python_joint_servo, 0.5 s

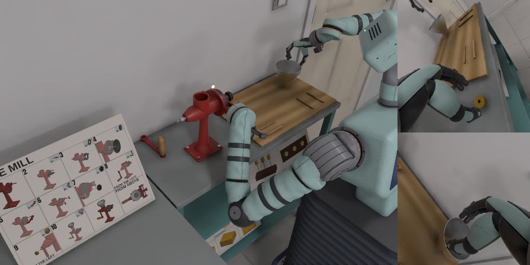R joints 105 82 -82 121 -133 72 -137, 542 -207 1002, 10 0 -100, 98 16 10, 44, tips 12 11 104, 20 68 105, 5 67 105. L joints 29 36 -3 131 106 -122 31, 413 176 871, -1 1 -100, -50 87 1, 45, tips 13 -11 104, 20 -68 105, 5 -68 105. Torso joints 180. Base. Camera -228 931 1779, 58 -47 -67, -63 -77 0
right.servo_j([1.824, 1.432, -1.430, 2.114, -2.315, 1.250, -2.391])
right.gripper.move(0.044)
right.move_thumb(0.012, 0.011, 0.104)
right.move_index(0.020, 0.068, 0.105)
right.move_middle(0.005, 0.067, 0.105)
left.servo_j([0.515, 0.629, -0.055, 2.287, 1.843, -2.132, 0.540])
left.gripper.move(0.045)
left.move_thumb(0.013, -0.011, 0.104)
left.move_index(0.020, -0.068, 0.105)
left.move_middle(0.005, -0.068, 0.105)
torso.move(0.180)
base.move(0.000, 0.000, 0.000)

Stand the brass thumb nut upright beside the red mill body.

right.move_middle(0.005, 0.068, 0.105)
left.servo_j([0.467, 0.590, -0.041, 2.273, 1.799, -2.113, 0.471])
left.gripper.move(0.036)
left.move_thumb(0.013, -0.019, 0.104)
left.move_index(0.020, -0.064, 0.105)
left.move_middle(0.005, -0.064, 0.104)
